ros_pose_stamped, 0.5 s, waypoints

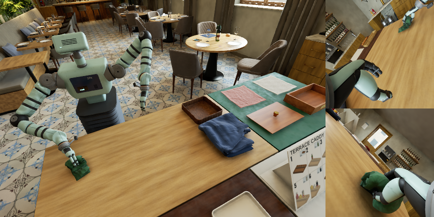R 540 -109 24, 43 22 -88, 79 38 48, 13, tips 14 31 102, 17 55 104, 4 58 104. L 325 361 181, 0 0 -100, -96 29 0, 48, tips 12 -9 105, 18 -70 105, 4 -70 105. Base. Camera 1218 313 853, -77 16 -62, 25 97 -6
right_pose: {position: {x: 0.5399, y: -0.1089, z: 0.0243}, orientation: {x: 0.513, y: 0.821, z: 0.214, w: 0.129}}
right_gripper: {position: 0.0133}
right_thumb: {thumb_x: 0.0137, thumb_y: 0.0305, thumb_z: 0.1015}
right_index: {index_x: 0.0170, index_y: 0.0552, index_z: 0.1037}
right_middle: {middle_x: 0.0037, middle_y: 0.0577, middle_z: 0.1039}
left_pose: {position: {x: 0.3247, y: 0.3610, z: 0.1813}, orientation: {x: 0.594, y: -0.804, z: 0.000, w: 0.002}}
left_gripper: {position: 0.0482}
left_thumb: {thumb_x: 0.0122, thumb_y: -0.0089, thumb_z: 0.1045}
left_index: {index_x: 0.0177, index_y: -0.0696, index_z: 0.1052}
left_middle: {middle_x: 0.0036, middle_y: -0.0699, middle_z: 0.1053}
base: {forward: 0.0000, left: 0.0000, turn_left: 0.000}

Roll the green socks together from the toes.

right_pose: {position: {x: 0.5423, y: -0.1076, z: 0.0231}, orientation: {x: 0.511, y: 0.819, z: 0.223, w: 0.137}}
right_gripper: {position: 0.0000}
right_thumb: {thumb_x: 0.0171, thumb_y: 0.0578, thumb_z: 0.0880}
right_index: {index_x: 0.0164, index_y: 0.0328, index_z: 0.0955}
right_middle: {middle_x: 0.0034, middle_y: 0.0448, middle_z: 0.1006}
left_pose: {position: {x: 0.3246, y: 0.3609, z: 0.1814}, orientation: {x: 0.594, y: -0.804, z: 0.000, w: 0.002}}
left_gripper: {position: 0.0485}
left_thumb: {thumb_x: 0.0123, thumb_y: -0.0087, thumb_z: 0.1045}
left_index: {index_x: 0.0177, index_y: -0.0703, index_z: 0.1052}
left_middle: {middle_x: 0.0037, middle_y: -0.0694, middle_z: 0.1053}
base: {forward: 0.0000, left: 0.0002, turn_left: 0.000}
